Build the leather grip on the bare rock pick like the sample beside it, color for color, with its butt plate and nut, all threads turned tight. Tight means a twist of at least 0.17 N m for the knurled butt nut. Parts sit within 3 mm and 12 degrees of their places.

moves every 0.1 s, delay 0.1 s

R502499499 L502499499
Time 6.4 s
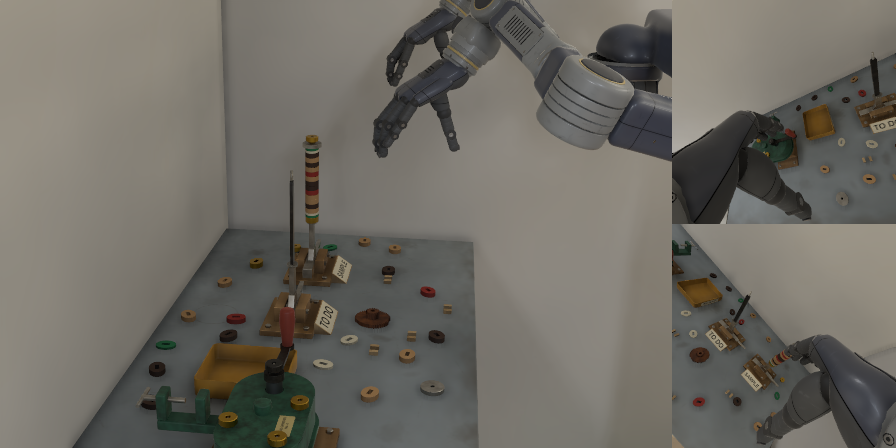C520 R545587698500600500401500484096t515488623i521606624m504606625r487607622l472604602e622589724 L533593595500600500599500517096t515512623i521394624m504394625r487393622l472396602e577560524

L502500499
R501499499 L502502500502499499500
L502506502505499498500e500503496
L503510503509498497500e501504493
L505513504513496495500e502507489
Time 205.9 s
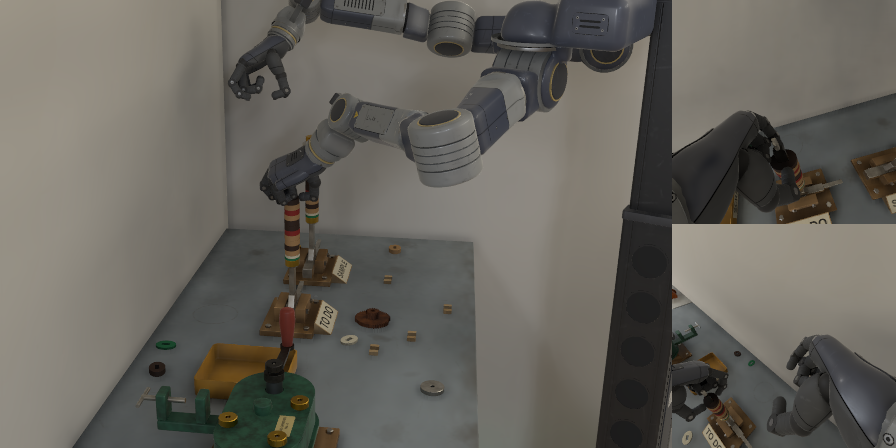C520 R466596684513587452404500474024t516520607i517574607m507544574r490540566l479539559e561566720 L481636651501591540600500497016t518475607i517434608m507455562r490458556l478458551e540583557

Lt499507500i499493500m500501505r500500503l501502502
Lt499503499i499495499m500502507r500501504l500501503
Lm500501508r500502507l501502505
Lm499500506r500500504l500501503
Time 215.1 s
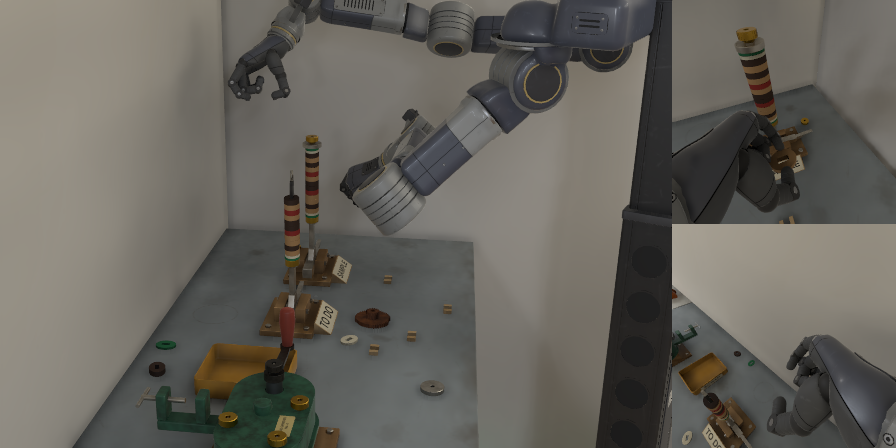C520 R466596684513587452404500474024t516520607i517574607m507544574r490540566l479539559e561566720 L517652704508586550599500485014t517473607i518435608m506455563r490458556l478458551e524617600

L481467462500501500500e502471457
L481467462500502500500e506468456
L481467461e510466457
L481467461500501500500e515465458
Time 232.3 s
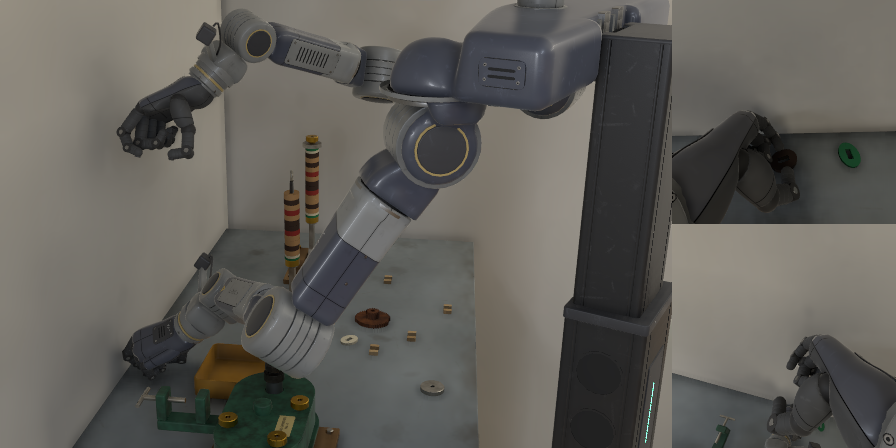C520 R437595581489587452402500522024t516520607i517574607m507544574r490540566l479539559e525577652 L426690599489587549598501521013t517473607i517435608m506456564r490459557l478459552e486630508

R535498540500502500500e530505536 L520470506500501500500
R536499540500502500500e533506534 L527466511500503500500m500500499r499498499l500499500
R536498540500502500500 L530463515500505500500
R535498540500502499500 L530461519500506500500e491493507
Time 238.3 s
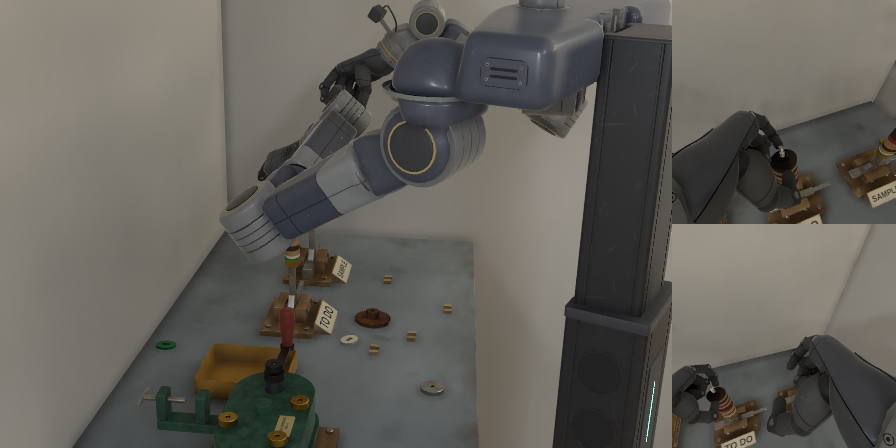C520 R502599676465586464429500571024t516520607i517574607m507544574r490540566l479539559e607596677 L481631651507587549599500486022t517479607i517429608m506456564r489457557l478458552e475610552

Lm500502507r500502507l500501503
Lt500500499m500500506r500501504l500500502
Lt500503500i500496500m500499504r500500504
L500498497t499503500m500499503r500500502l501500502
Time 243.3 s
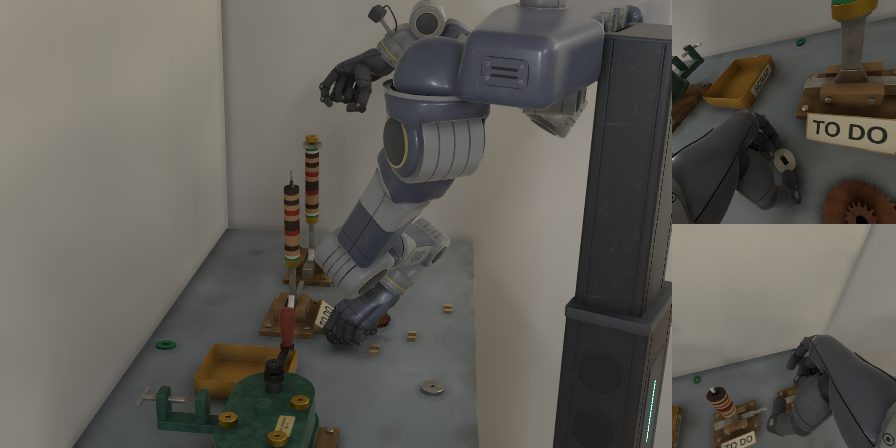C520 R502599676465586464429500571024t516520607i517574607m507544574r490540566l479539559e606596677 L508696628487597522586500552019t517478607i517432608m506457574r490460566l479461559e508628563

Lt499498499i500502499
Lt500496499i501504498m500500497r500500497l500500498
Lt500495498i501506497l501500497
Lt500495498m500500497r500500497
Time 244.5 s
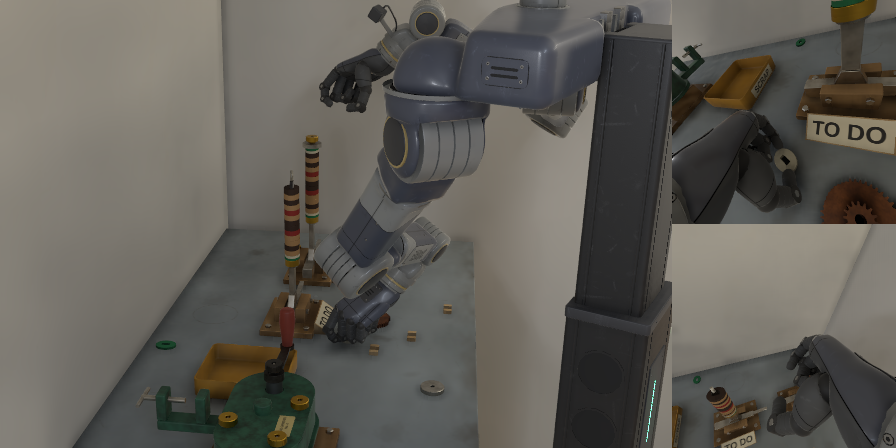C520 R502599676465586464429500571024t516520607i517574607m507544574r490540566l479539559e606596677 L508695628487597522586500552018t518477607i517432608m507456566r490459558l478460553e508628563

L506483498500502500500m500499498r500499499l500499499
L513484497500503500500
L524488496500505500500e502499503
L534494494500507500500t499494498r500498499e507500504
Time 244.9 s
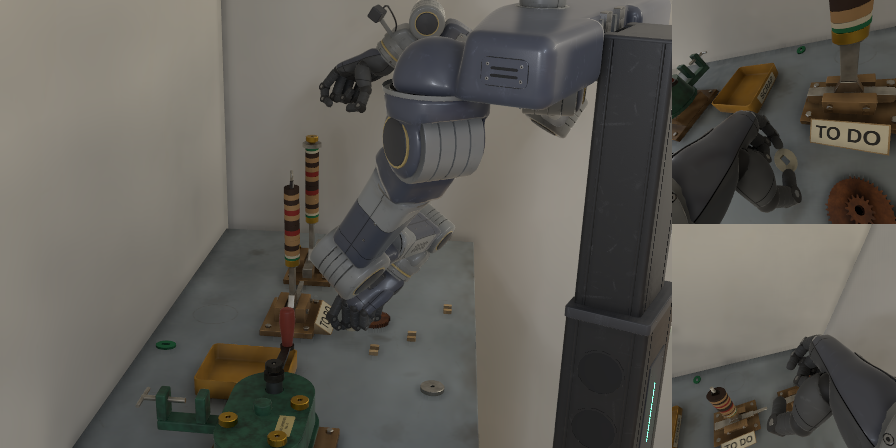C520 R502599676465586464429500571024t516520607i517574607m507544574r490540566l479539559e606596677 L512687628488597522587500549019t518477607i517432608m507455563r490458557l478458551e507628563

L541498494500509500500e513501505
L547501493500510500500e518502505
L549502493501511500500e520502506
L548503493501511500500e520500507
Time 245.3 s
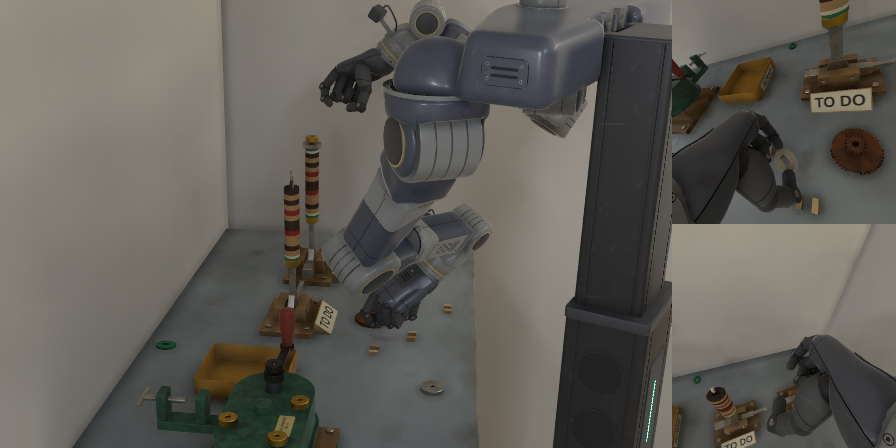C520 R503599676465586464429500571024t516520607i517574607m507544574r490540566l479539559e606596677 L531687625491597524593500536019t518477607i517432608m507455563r490457556l478458551e514629565

L542502493500509500500
L534501495500507500500
L523501496500505500500
L514500497500504500500
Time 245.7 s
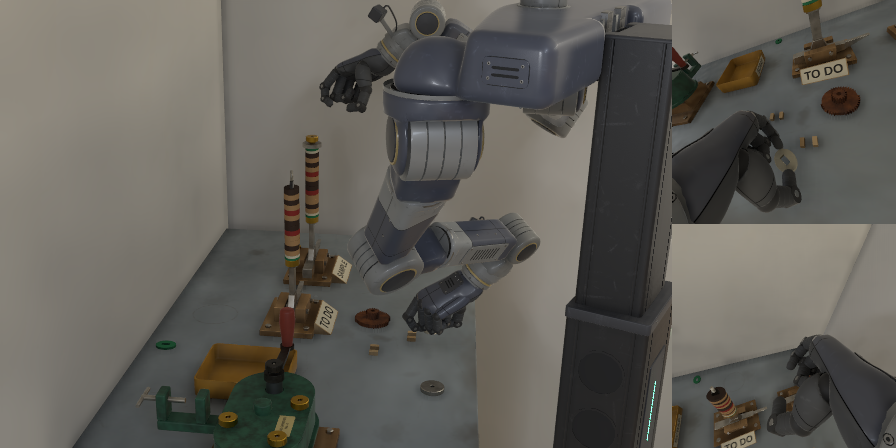C520 R503599676465586464429500571024t516520607i517574607m507544574r490540566l479539559e606596677 L547688623493597525597500524019t518477607i517432608m507455563r490457556l478458551e521629567

L506500498
hold
hold
L500501499
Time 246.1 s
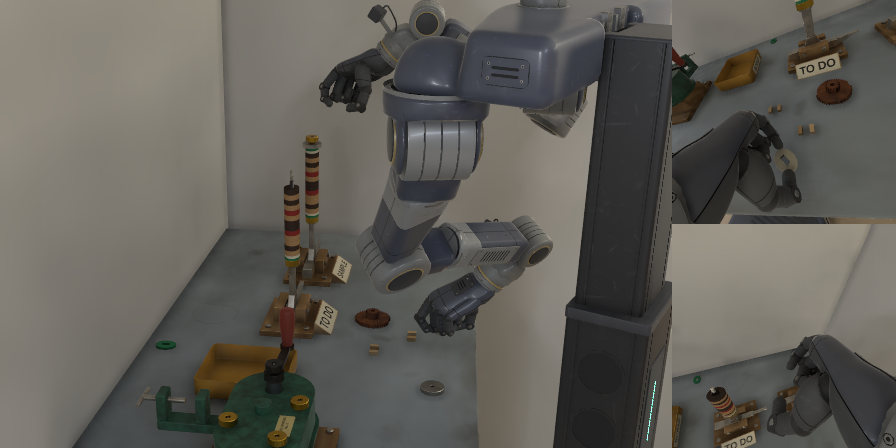C520 R502599676465586464429500571024t516520607i517574607m507544574r490540566l479539559e606596677 L551688623494597525598500521019t518477607i517432608m507455563r490457556l478458551e523629567

L500503499
L500507500
L500511500
L500512499500500499500
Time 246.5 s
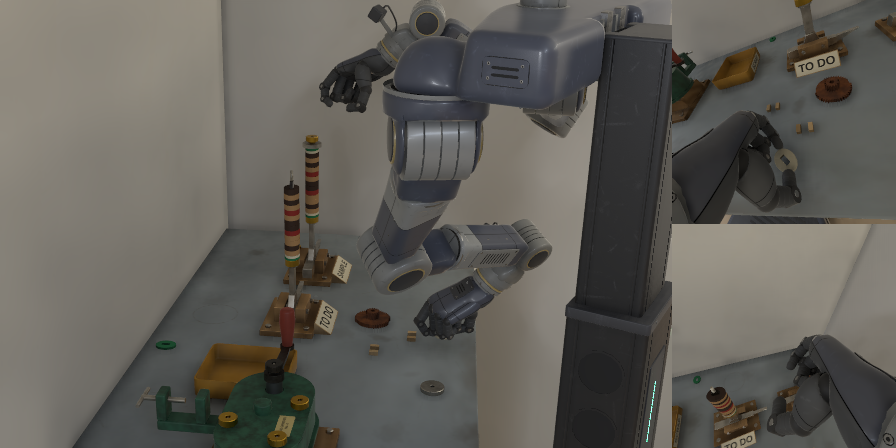C520 R502599676465586464429500571024t516520607i517574607m507544574r490540566l479539559e606596677 L551691623494597525598500521019t518477607i517432608m507455563r490457556l478458551e524629567

L500511499
L500508499
L501505499t499495498i501506498
L500502499500499500500t500498499i501502499
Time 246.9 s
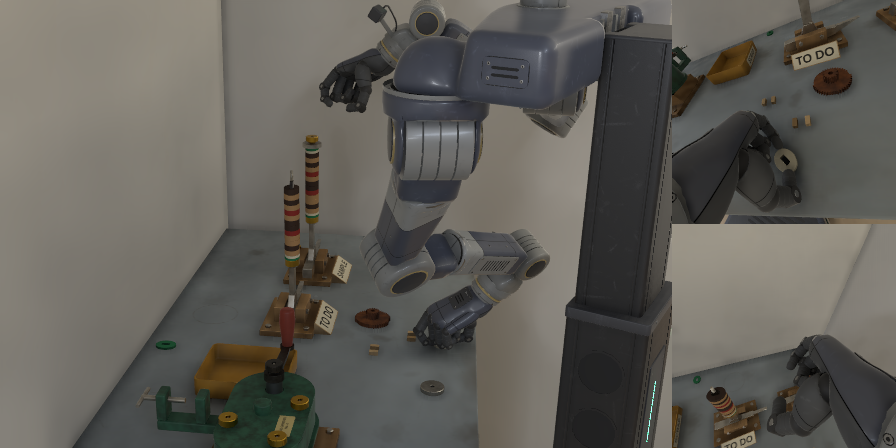C520 R502599676465586464429500571024t516520607i517574607m507544574r490540566l479539559e606596677 L551695623495597525598499521019t518477607i517432608m507455563r490457556l478458551e525629567

Lt500501500i500499500
Lt500503500i500498500
Lt499504500i499496500
Lt499508501i499491500m500501504r500502504l501502502
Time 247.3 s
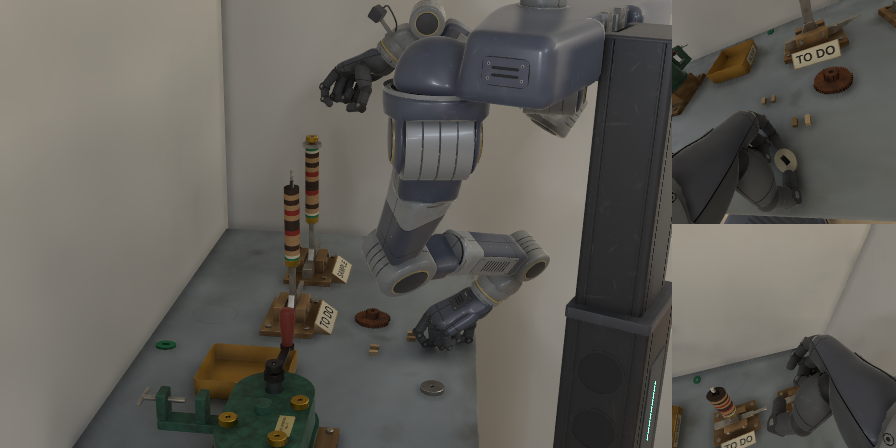C520 R502599676465586464429500571024t516520607i517574607m507544574r490540566l479539559e606596677 L551696623495597525598499522022t517480607i517429608m507455563r490457556l478458551e525629567

Lt499505500i499492500m500502507r500501503l501502503
Lt499503500m500501509r500502507l501502504
Ll500501505
Lm500499504r500500504
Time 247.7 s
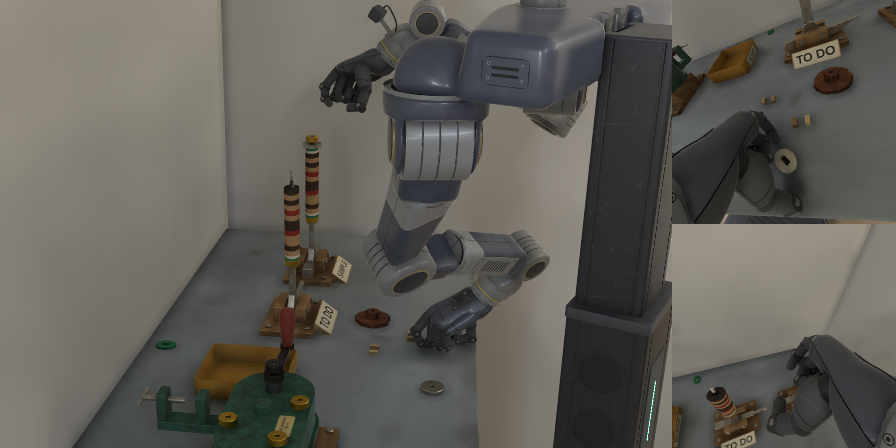C520 R502599676465586464429500571024t516520607i517574607m507544574r490540566l479539559e606596677 L551695623495597525598499522030t516485607i516422608m507457571r490459561l479461555e525629567

Lr500500502l500500503
L501497499m500500502r500500502
L500493499
L500490499501503500500l500500501
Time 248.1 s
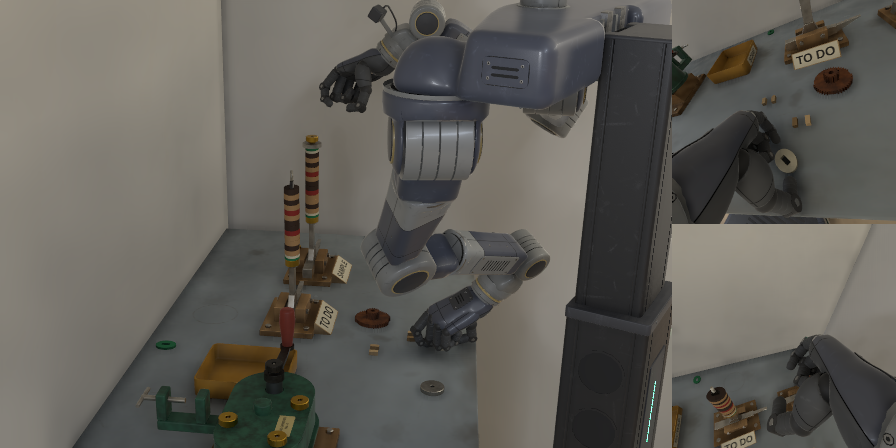C520 R502599676465586464429500571024t516520607i517574607m507544574r490540566l479539559e606596677 L551694623495597525598499522031t516485607i516422608m507457574r490459565l479461559e524629567

L499489498502506500500r500501501
L499492497502510501500e486502496
L498495497503514501500e483502493
L498497498504517500500
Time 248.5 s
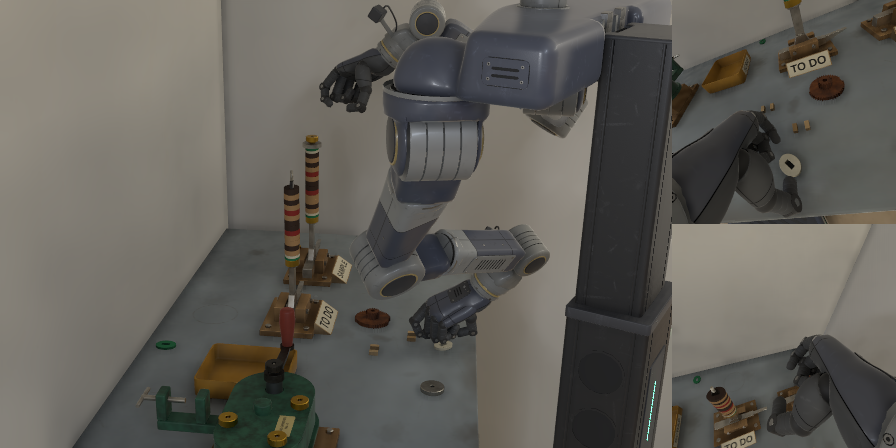C520 R502599676465586464429500571024t516520607i517574607m507544574r490540566l479539559e606596677 L551691623497596528600500510031t516485607i516422608m507457574r490460566l478461560e521630565

L499498498504517500500
L499499497504517500500
L498498498504517500500
L498498498504518499500e477501486
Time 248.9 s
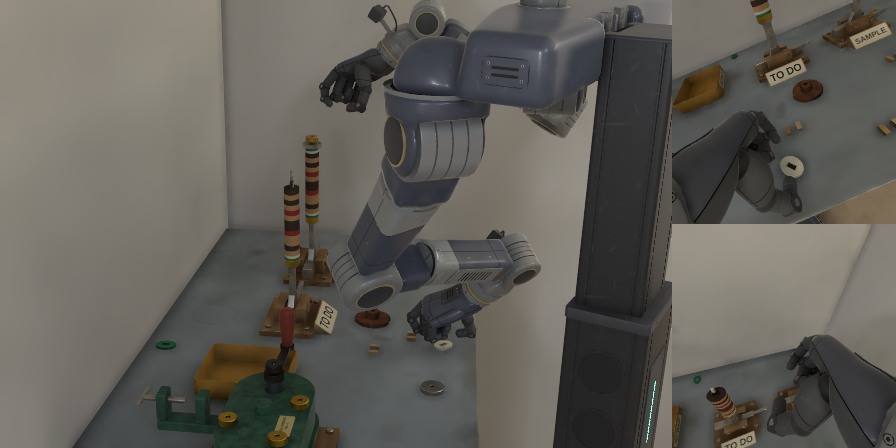C520 R502599676465586464429500571024t516520607i517574607m507544574r490540566l479539559e606596677 L550690623506594533599499484031t516485607i516422608m507457574r490460566l478461560e512632559

L498499498504518499500
L498499497503517499500
L498498497503517499500
L498498498504517498500e475491491
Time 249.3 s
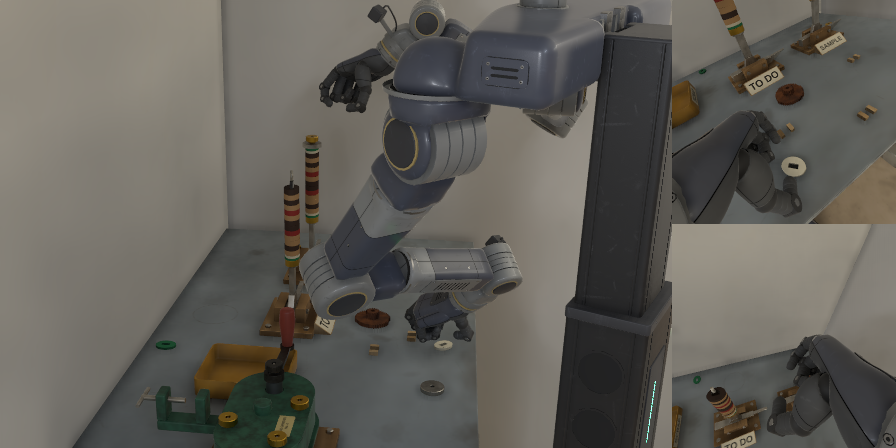C520 R502599676465586464429500571024t516520607i517574607m507544574r490540566l479539559e606596677 L549689622518592535589500455031t516485607i516422608m507457574r490460566l478461560e499632551

L498498499504517498500
L498498499503518498500
L498498498503518498500
L497498498503517498500
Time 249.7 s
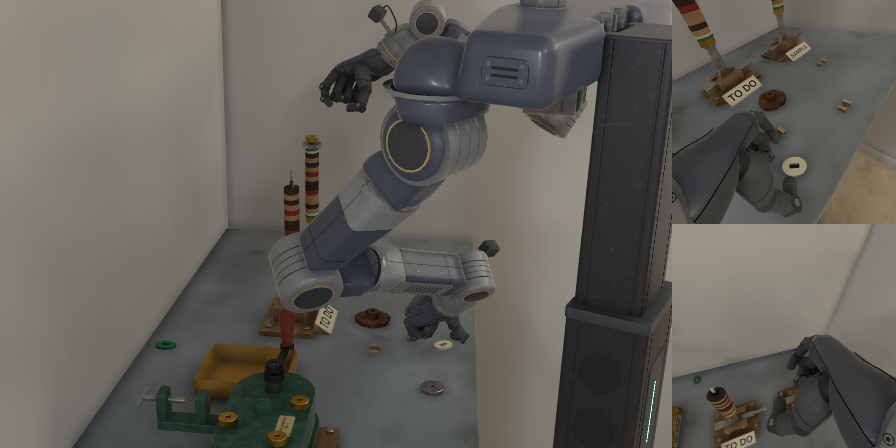C520 R502599676465586464429500571024t516520607i517574607m507544574r490540566l479539559e606596677 L549689622530589533574500432031t516485607i516422608m507457574r490460566l478461560e488626548

L497499499502517497500e476481498
L498499499502517497500
L498498498502515497500
L499498498501511498500
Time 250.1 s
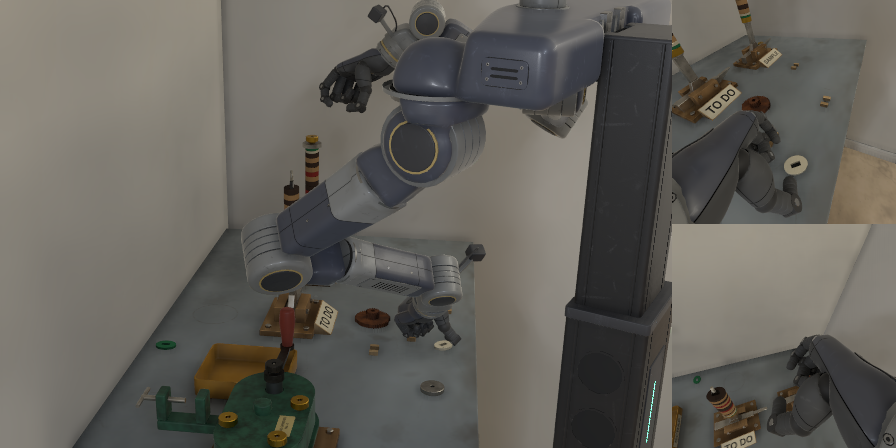C520 R502599676465586464429500571024t516520607i517574607m507544574r490540566l479539559e606596677 L548688622541587527555500416031t516485607i516422608m507457574r490460566l478461560e479618547

L499499499501507499500
hold
L500499499500501500500
hold
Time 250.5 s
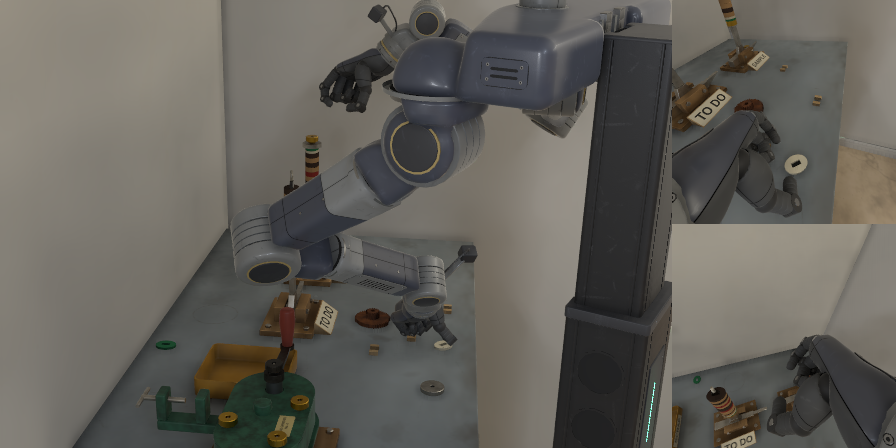C520 R502599676465586464429500571024t516520607i517574607m507544574r490540566l479539559e607596677 L548688621544586524549500413031t516485607i516422608m507457574r490460566l478461560e477616547

hold
L502503500500499500500e502501503
L504506501500498500500e506504503
L506509502500497500500e509508502
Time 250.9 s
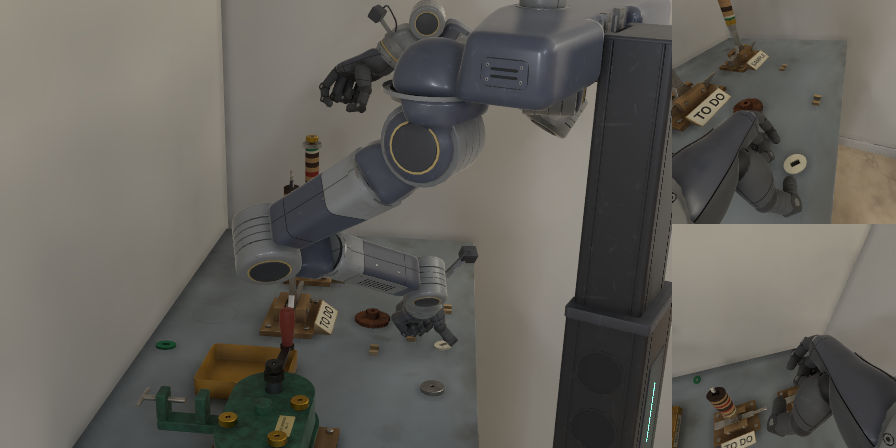C520 R502599676465586464429500571024t516520607i517574607m507544574r490540566l479539559e606596677 L549689622544587525550499413031t516485607i516422608m507457574r490460566l478461560e478617547

L507512503501497500500e511511502
L506512503
L505510502500499500500
L504507501
